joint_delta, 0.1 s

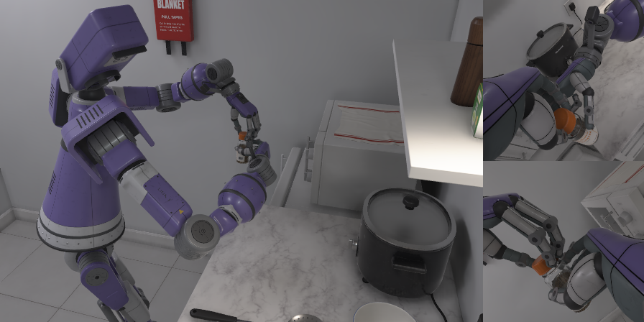R joints 36 46 -28 103 113 -41 23, 454 -76 237, -21 95 -21, 97 22 3, 34, tips 18 23 124, 22 74 125, 0 72 125, -10 43 56. L joints 83 15 -54 95 71 -85 6, 452 -74 281, -1 0 -100, -43 90 0, 28, tips 2 -26 122, 23 -66 125, 5 -71 126, -12 -63 122. Torso joints 531. Camera -161 -1178 865, 42 77 -47, 88 -48 -1

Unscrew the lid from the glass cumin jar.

R497503500504496506504483t503554468i498468489m505473487r500500500 L503503481552408475680485t523448469i497532485m499523490r500501500
